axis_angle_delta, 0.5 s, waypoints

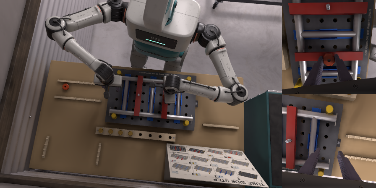R 404 -156 949, 0 0 -100, 21 -98 0, 55. L 355 134 928, 0 0 -100, -94 -34 0, 35. Base. Camera 659 95 2110, -23 -8 -97, -30 95 -1

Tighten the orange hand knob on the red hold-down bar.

right position: 0.0 0.0 0.0
left position: -0.2 -0.1 0.0; rotation: 0.02 -0.06 -1.00 7.4; gripper: 2.6
base: 0.0 0.0 0.0
